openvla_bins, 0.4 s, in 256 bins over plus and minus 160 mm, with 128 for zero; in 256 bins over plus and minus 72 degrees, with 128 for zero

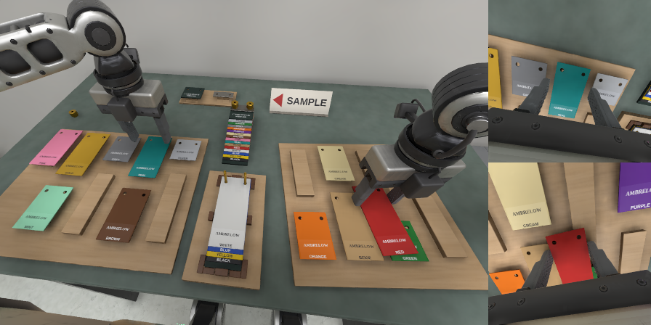R 243 64 388, 0 62 79, 100 -5 3, 57. L -204 -58 458, 0 62 79, 100 7 -6, 63. Base. Head 6 52. Camera 375, 0 -62 -78

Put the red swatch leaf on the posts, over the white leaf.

105 104 97 128 129 129 121 128 128 128 128 128 128 147 128 128 128 128 128
